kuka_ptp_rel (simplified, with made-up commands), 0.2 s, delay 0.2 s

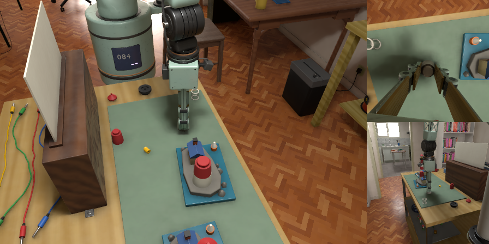R joints -12 40 127 0 13 -63, 621 127 51, 0 0 -100, 97 -26 0, 38. Torso joints 154. Camera 1282 -59 696, -69 20 -69, 27 96 0

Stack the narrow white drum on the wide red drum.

PTP_REL {A1 -0.52, A2 -1.48, A3 -3.62, A4 0.05, A5 4.95, A6 1.47}
GRIP(35.8)
